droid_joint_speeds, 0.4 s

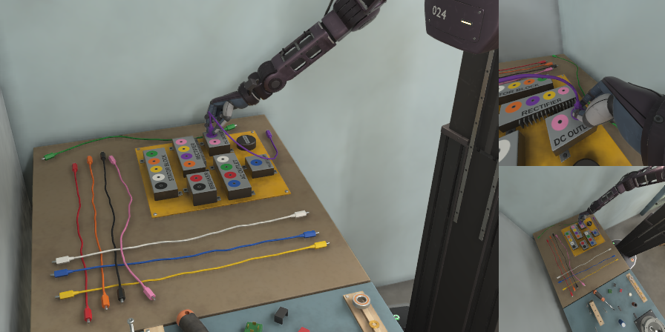R joints -23 45 2 64 45 2 63, 329 -523 42, 58 26 -78, 45 -89 3, 0, tips 15 33 103, 13 51 105, 6 38 52, -8 36 47, -18 35 43. Torso joints 850. Base. Camera 952 707 829, -43 -72 -55, -86 52 -1

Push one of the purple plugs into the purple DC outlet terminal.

[0.05, -0.28, 0.37, 0.09, -0.36, -0.23, 0.05, 1.00, 0.000, 0.000, 0.000, 0.000, 0.000, 0.000, 0.000, 0.000, 0.000, 0.000, 0.000, 0.000, 0.000, 0.000, 0.000, 0.001, 0.000, 0.000, 0.000]
